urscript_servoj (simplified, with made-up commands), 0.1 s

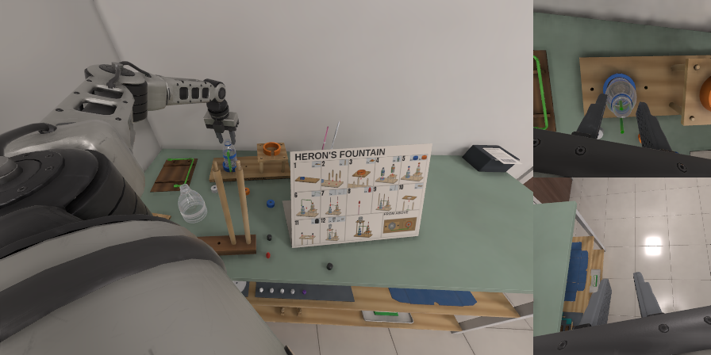R joints 73 102 -45 132 80 -94 63, 338 -446 403, 47 -33 -82, -57 -82 0, 31. L joints 92 72 -114 55 100 -62 17, 449 631 159, 16 12 -98, 57 -82 0, 42. Torso joints 475. Base. Head 45 43. Camera 98 58 573, 51 51 -69, 71 -71 0
right: servoj([1.2789, 1.7865, -0.7893, 2.3003, 1.3948, -1.6362, 1.0985])
right: rq_move(182)
left: servoj([1.6071, 1.2559, -1.9840, 0.9644, 1.7396, -1.0754, 0.3043])
left: rq_move(157)
set_torso([0.475])
set_base([0.000, 0.000, 0.0000])
set_head([0.7851, 0.7580])

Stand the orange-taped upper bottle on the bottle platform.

right: servoj([1.2799, 1.7907, -0.7905, 2.3016, 1.3965, -1.6332, 1.0975])
left: servoj([1.6536, 1.2939, -1.9780, 1.0263, 1.6956, -1.1118, 0.3353])
set_base([0.000, 0.000, -0.0004])
set_head([0.7827, 0.7585])
